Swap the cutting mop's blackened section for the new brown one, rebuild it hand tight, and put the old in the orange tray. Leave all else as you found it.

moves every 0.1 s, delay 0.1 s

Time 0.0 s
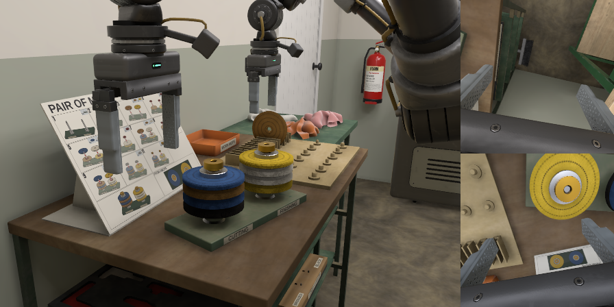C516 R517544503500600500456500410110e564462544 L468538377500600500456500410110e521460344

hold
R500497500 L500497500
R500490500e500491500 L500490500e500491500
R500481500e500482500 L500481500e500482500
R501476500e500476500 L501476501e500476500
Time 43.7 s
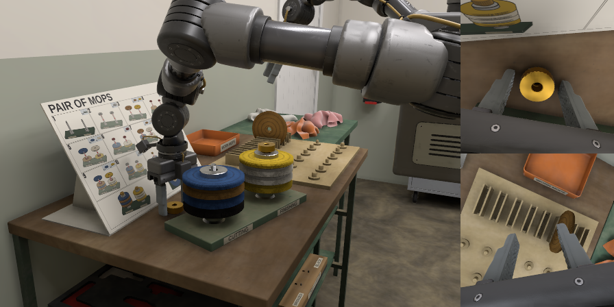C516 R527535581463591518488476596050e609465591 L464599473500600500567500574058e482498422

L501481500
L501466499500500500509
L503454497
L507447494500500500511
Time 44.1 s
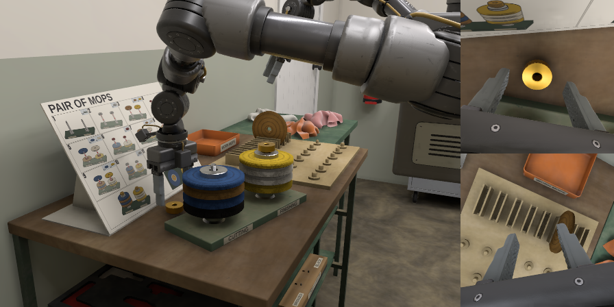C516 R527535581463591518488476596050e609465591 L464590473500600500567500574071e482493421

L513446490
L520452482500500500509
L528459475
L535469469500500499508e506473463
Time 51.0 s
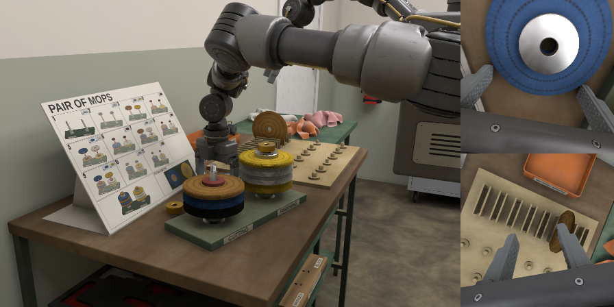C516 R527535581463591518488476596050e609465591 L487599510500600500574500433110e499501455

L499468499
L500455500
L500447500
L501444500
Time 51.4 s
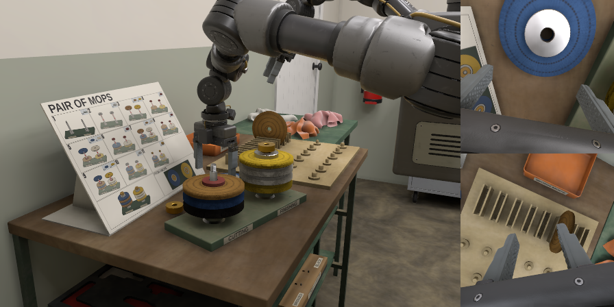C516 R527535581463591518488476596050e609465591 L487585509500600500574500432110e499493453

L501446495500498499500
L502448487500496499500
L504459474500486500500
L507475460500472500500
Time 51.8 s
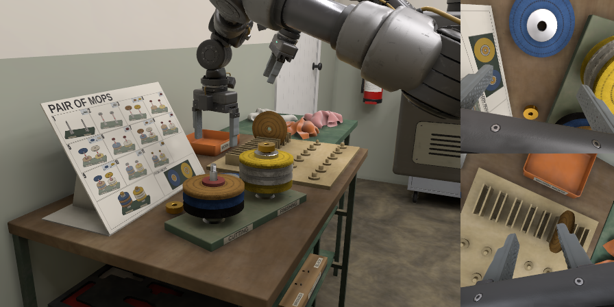C516 R527535581463591518488476596050e609465591 L487564506500600500576500435110e501479448

L508489449500462500500e478486450
L508498444500459499500e479491448
L510502444500460499500
L510503444500461499500e484497449
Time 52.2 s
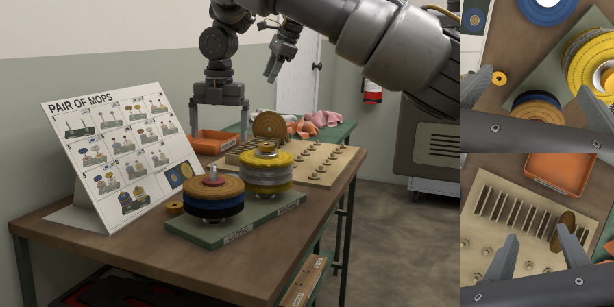C516 R527535581463591518488476596050e609465591 L490560487500600501598501480110e493472430

L510503444499461499500e489493451
L510502445499461499500e492495451
L511503444499461499500e492501450
L510503445500462500500e494504449
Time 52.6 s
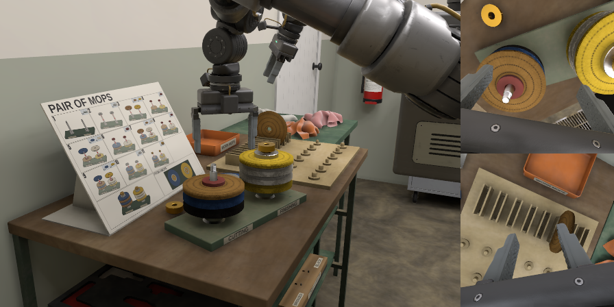C516 R527535581463591518488476596050e609465591 L494561465500600500595500533110e487470409

L509503449500465500500e496504452
L507502458500471499500e500502461
L506501471499480499500e500502474
Le500501489
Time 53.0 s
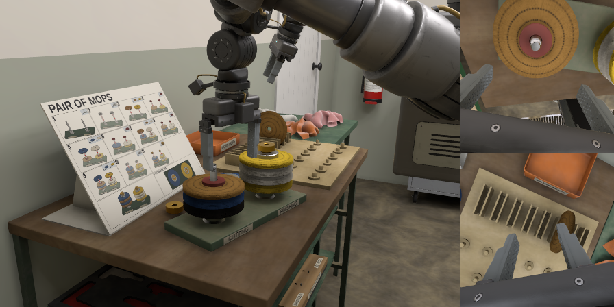C516 R527534581463591518488476596050e609465591 L497561446500600501571499570110e486472390

L501501497
hold
L500500500500500500500
hold
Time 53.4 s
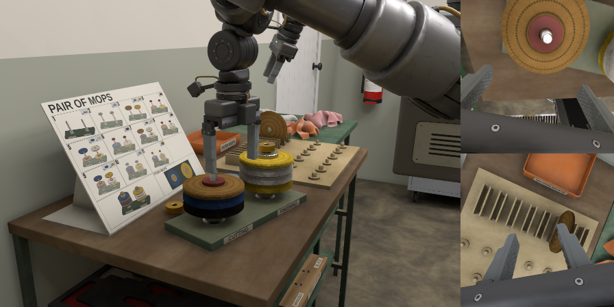C516 R527535581463591518488476596050e609465591 L497562444500600500568500574110e486472387

hold
L500512500
L500525500
L500534500
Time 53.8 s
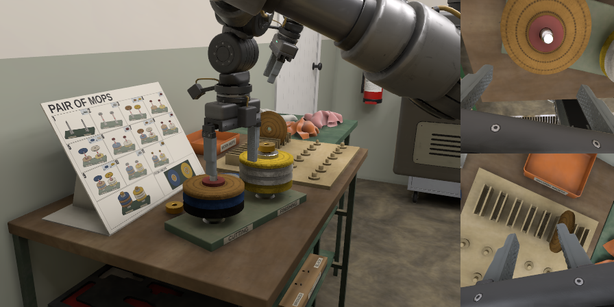C516 R527535581463591518488476596050e609465591 L498564444500600500568500574110e485473388

L499533500
L497524503
L495514505
L496506504
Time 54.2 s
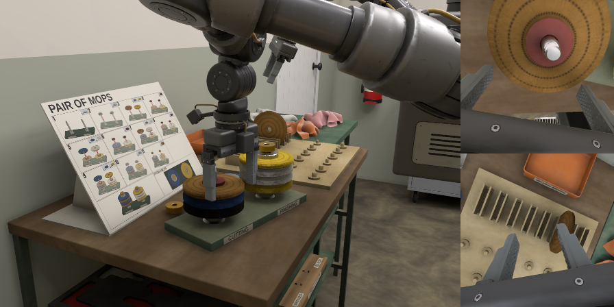C516 R527535581463591518488476596050e609465591 L497576445500600500568500574110e481482391

L498502502
hold
L500500500500500500460
L500500499500500500460
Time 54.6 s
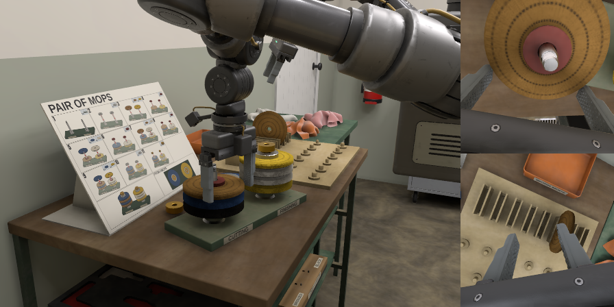C516 R527535581463591518488476596050e609465591 L496577446500600500568500574110e481483392

L500500500500500500460
hold
L500498500
L500490500
L500480500e506483496
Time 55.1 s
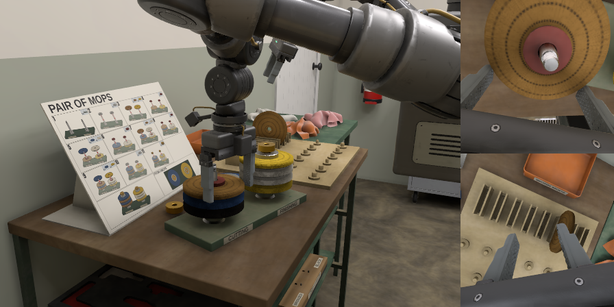C516 R527535581463591518488476596050e609465591 L496577446500600500568500574108e481483392

L501473500
L501472500
L500482500
hold
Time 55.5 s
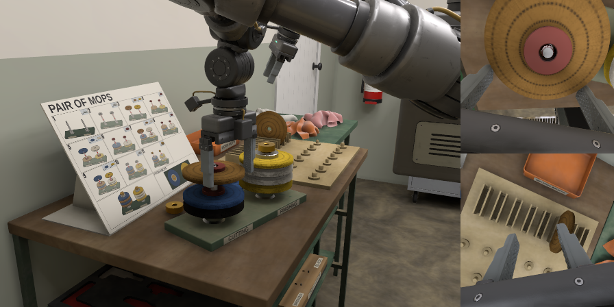C516 R527535581463591518488476596050e609465591 L496568446500600500568500574108e483476390

hold
L500500500
hold
L501494500
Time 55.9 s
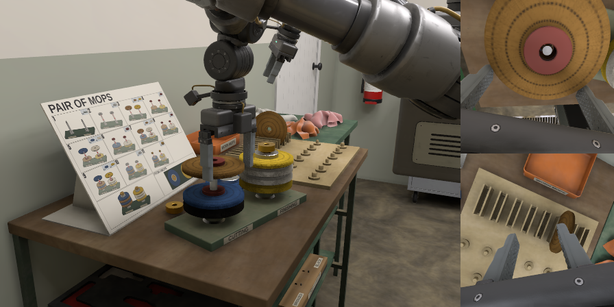C516 R527535581463591518488476596050e609465591 L496566446500600500568500574108e484475389

L500486500
L499481507500504500500
L498483519500511500500
L496488535500518500500
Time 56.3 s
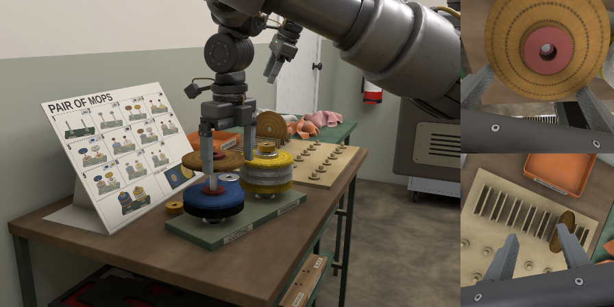C516 R527535581463591518488476596050e609465591 L496562446500600500569500573108e485473389

L494494547500523500500
L493498555500526500500e506495552
L493500557500526501500
L493500556501525501500
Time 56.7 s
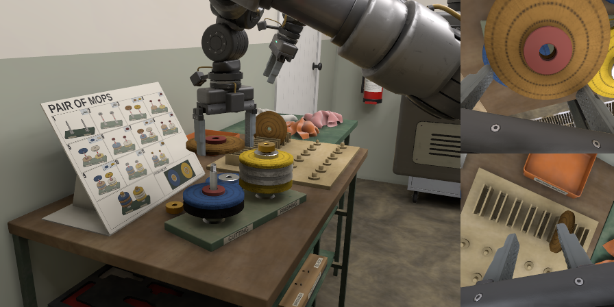C516 R527535581463591518488476596050e609465591 L494559463501600500587500549108e487470405

L493500556501525501500
L493500555501525500500
L493500556501525500500
L493503556501527501500
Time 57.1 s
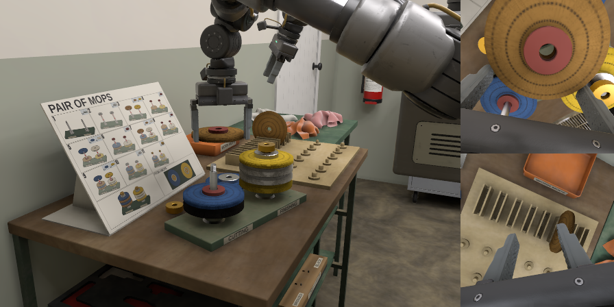C516 R527535581463591518488476596050e609465591 L491559485501600499599500517108e492470426

L493509555501529501500
L494521545500530501500
L495536532501530501500
L497549517501529501500
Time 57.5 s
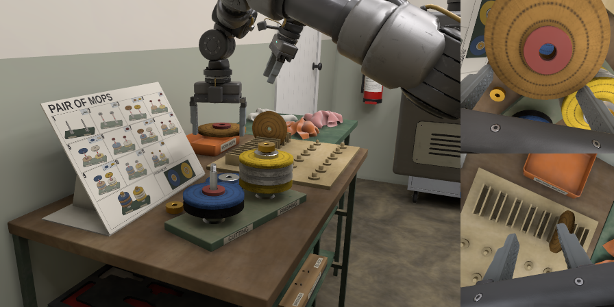C516 R527535581463591518488476596050e609465591 L489562506501600499598499478108e502475447

L498555506501528500500
L499554500501525500500e493535509
L500547498500521500500e491535503
L501536499500515500500e492531501
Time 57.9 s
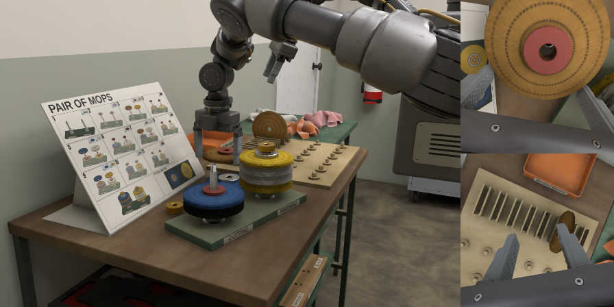C516 R527535581463591518488476596050e609465591 L488580511500600500584500446108e502487454

L500523500e496519501
L500512499
hold
hold
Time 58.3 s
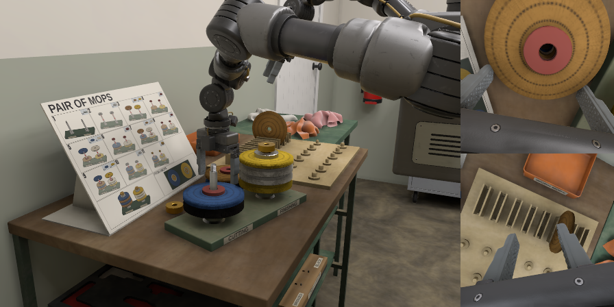C516 R527535581463591518488476596050e609465591 L488593511500600500574500432108e501496456

hold
hold
L500500500500500500514
hold
L499500498
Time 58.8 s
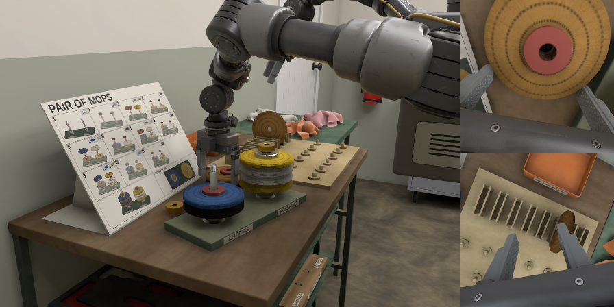C516 R527535581463591518488476596050e609465591 L488594511500600500574500433110e501496455

L496500495
L492497489500497500500
L488493481500491500500
L484487470500483500500
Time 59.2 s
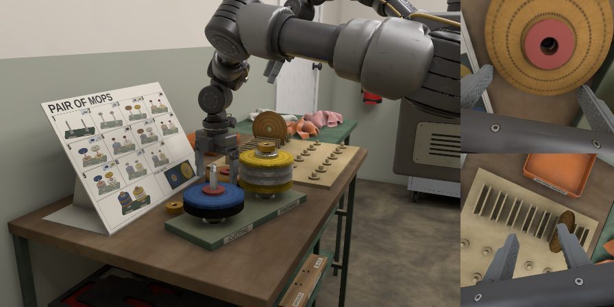C516 R527535581463591518488476596050e609465591 L487593509500600500575500433110e499496454

L480483460500476500500
L480479454501471500500
L484478450500469500500
L490477449500468500500
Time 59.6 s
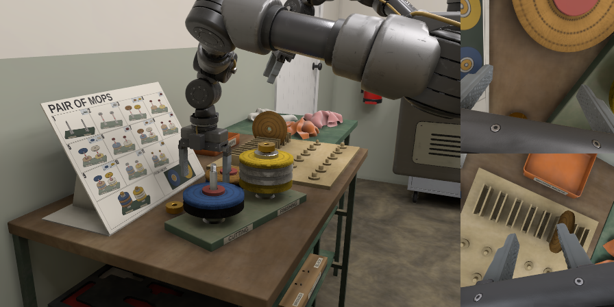C516 R527535581463591518488476596050e609465591 L480587495500600500591500458110e491491439

L496476449500466499500
L503475449500465499500
L510474449499465499500
L518476451499466500500e497483451
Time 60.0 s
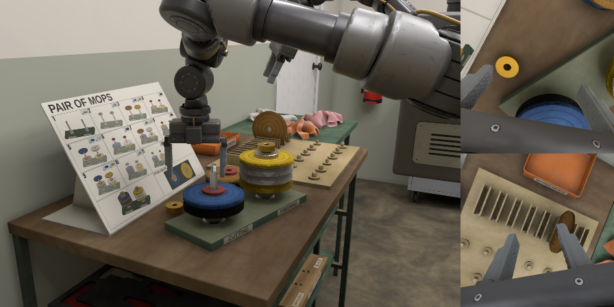C516 R527535581463591518488476596050e609465591 L477578475500600501600500504110e483485417

L524476454499466500500e503475455
L530477457499467499500e506475459
L534478460499469499500e507480462
L534481465499473499500e506486467
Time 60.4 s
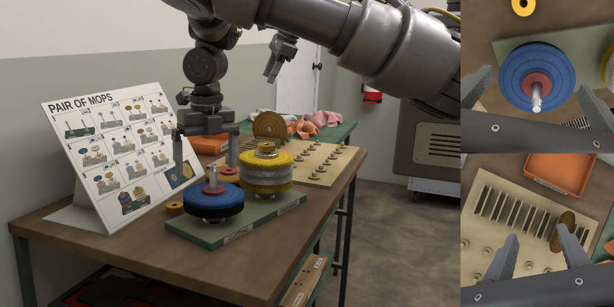C516 R527535581463591518488476596050e609465591 L485568456499600501588500548110e483477398

L530485472500478499500e507488475
L521490482500486499500e505491485
L511496492499494499500e502496494
L503498498
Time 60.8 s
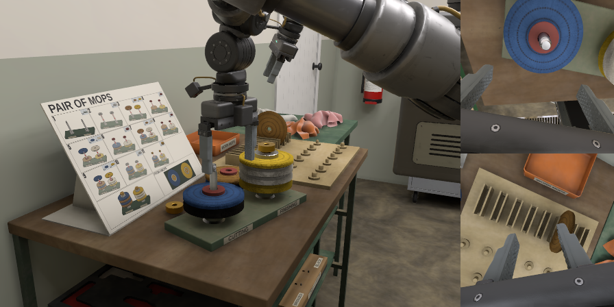C516 R527535581463591518488476596050e609465591 L497562444499600501569500573110e485472387

hold
hold
L501511500500500500500
L501522500
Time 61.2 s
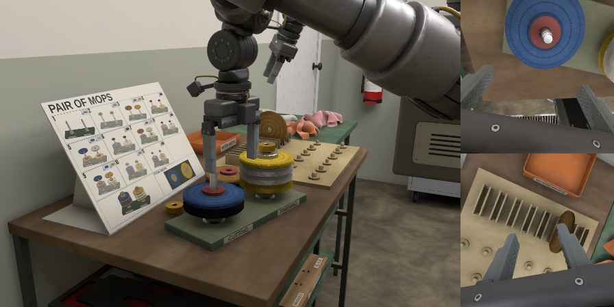C516 R527535581463591518488476596050e609465591 L497561444500600500568500574110e486472387

L501533500
L499537500
L500536500
L500530501
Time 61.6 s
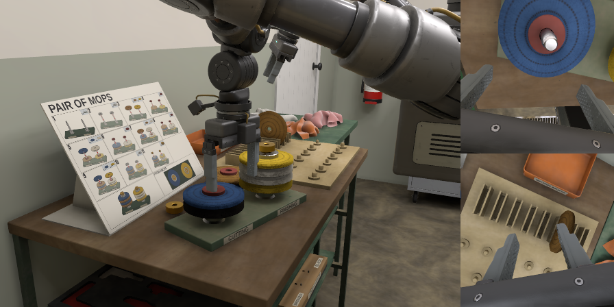C516 R527535581463591518488476596050e609465591 L497573444500600500568500574110e482480390

L497519503
L495510505
L495503504
L498501502
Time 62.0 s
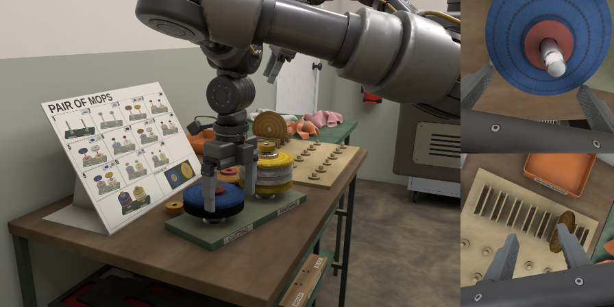C516 R527535581463591518488476596050e609465591 L496581445500600500568500574110e480487392

hold
hold
L500500500500500500460
L500500500500500500460
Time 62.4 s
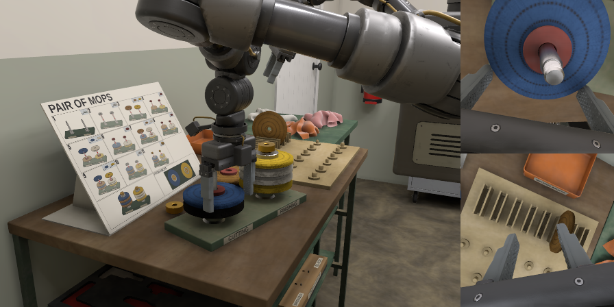C516 R527535581463591518488476596050e609465591 L496582446500600500568500574110e480487393

L500500500500500500460
hold
L500495500
L500486500e504486498
L500477500
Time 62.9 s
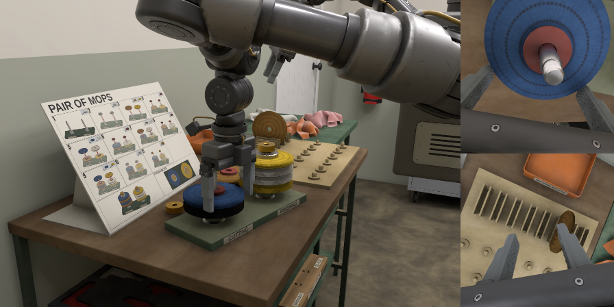C516 R527535581463591518488476596050e609465591 L496581446500600500568500574108e480487393

L501472500
L501471500
L500472500
L500479500
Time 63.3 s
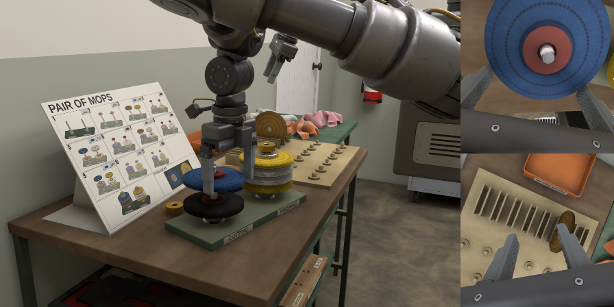C516 R527535581463591518488476596050e609465591 L496571446500600500568500574108e482479391

L500489500
hold
hold
L500491500
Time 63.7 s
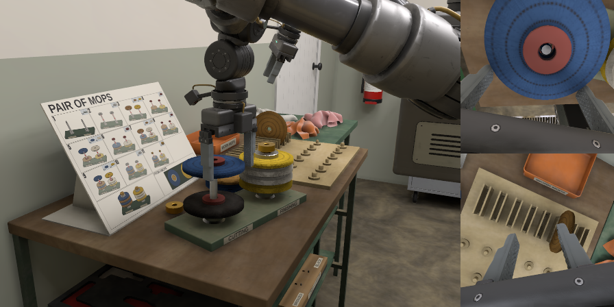C516 R527535581463591518488476596050e609465591 L496566446500600500568500574108e484476389

L500482502500501500500
L498480514500508500500
L497485530500517500500
L495492546500525500500e505491544
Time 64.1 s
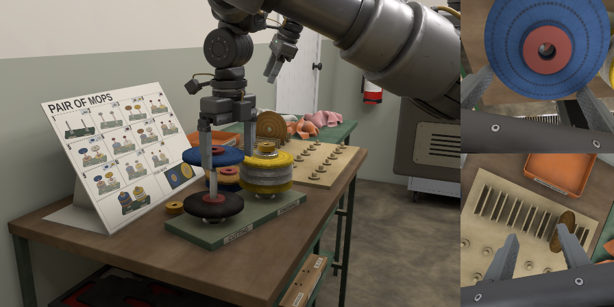C516 R527534581463591518488476596050e609465591 L495560449500600500573500569108e485472390

L493497556500528500500e506493552
L492499560500529501500
L493499560501529501500
L493500560501529501500
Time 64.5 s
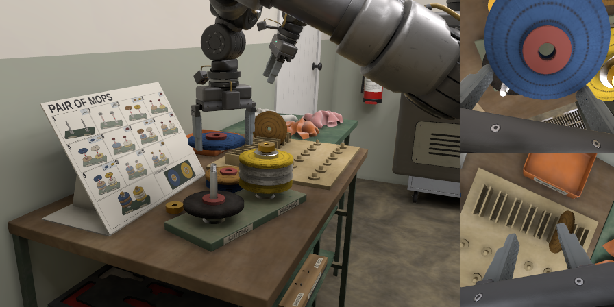C516 R527535581463591518488476596050e609465591 L493559471500600499593500537108e488470410

L492500560501528500500
L492500561501528500500
L492502561501530501500
L493514556501533501500
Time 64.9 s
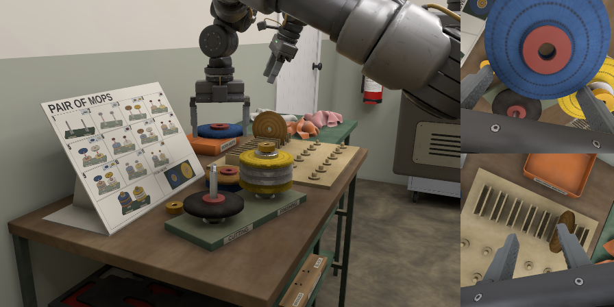C516 R527535581463591518488476596050e609465591 L490559494501600499600499498108e495471432

L494528546501535501500
L496544529501534500500
L497553513501532500500
L498554503501527500500
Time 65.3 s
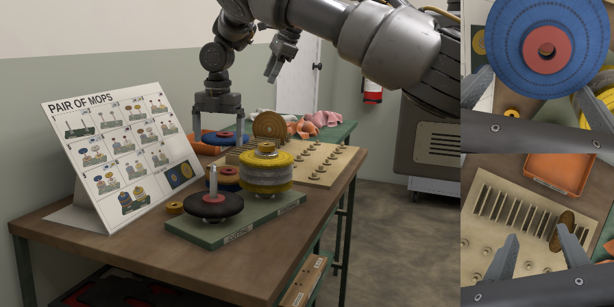C516 R527535582463591518488476596050e609465591 L489571511500600499589499454108e503479451

L499546499501522501500e492533506
L500531499501513501500e492527502
L501518499500505500500e494519500
L500507499
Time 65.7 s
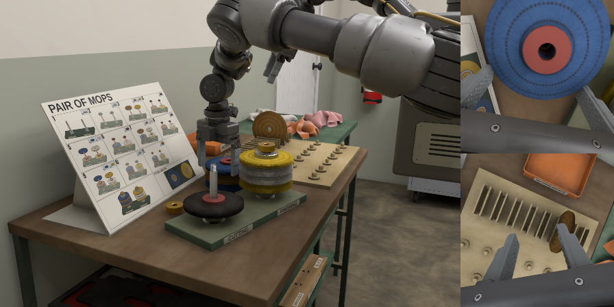C516 R527535581463591518488476596050e609465591 L488587511500600500574500432108e501491454

hold
L500500500
hold
L500500500
L500500499500500500514
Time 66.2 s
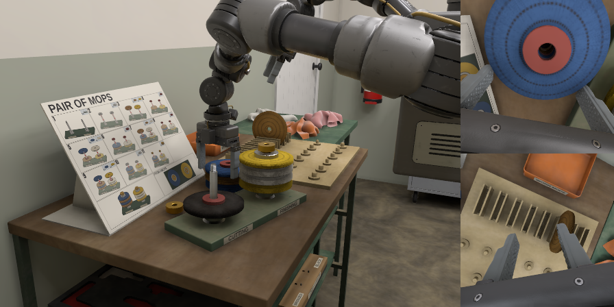C516 R527535581463591518488476596050e609465591 L488589511500600500574500432108e501493455

hold
L499499498
L496500495
L495494494
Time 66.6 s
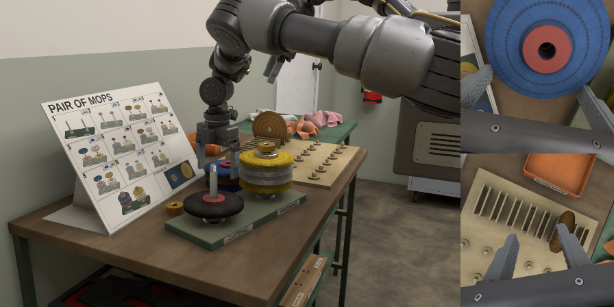C516 R527535581463591518488476596050e609465591 L488589511500600500574500432110e501493454

L496482496
L499467499
L500455500
L501449496500499500500
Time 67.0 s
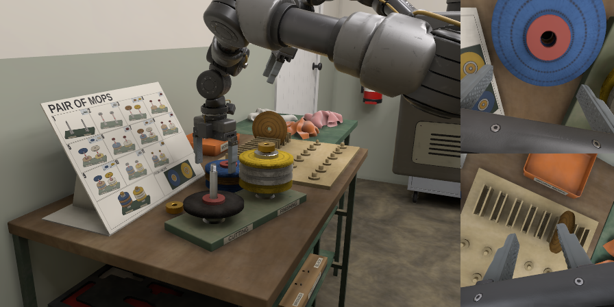C516 R527535581463591518488476596050e609465591 L487582509500600500574500432110e500488452

L503448489500497500500
L504457475500487500500
L507473461500472500500
L508488450500461499500
